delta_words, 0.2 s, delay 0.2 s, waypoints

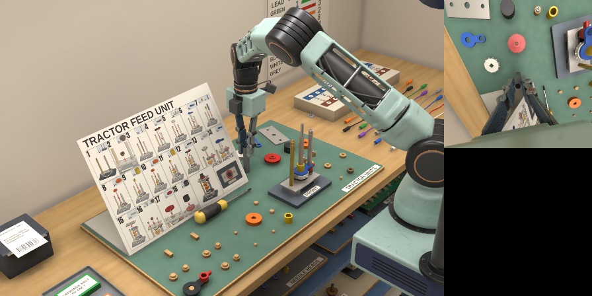R 37 857 1416, -1 100 -1, 71 0 -70, 17. Base. Camera 1748, -2 52 86, 100 4 0

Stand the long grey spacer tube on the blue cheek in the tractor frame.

R right 1 up 26 near 1 tipaway 0 close 17 B500500500
